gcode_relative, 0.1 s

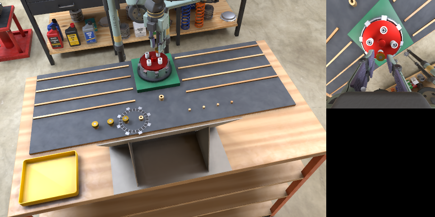R 512 27 158, 0 0 -100, -63 -78 0, 31. Base. Camera 1438 -110 926, -60 10 -79, 20 98 -3

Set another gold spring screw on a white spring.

G91 G1 X12.0 Y-7.2 Z4.0 A0.0 B-0.1 C6.1 S31.0
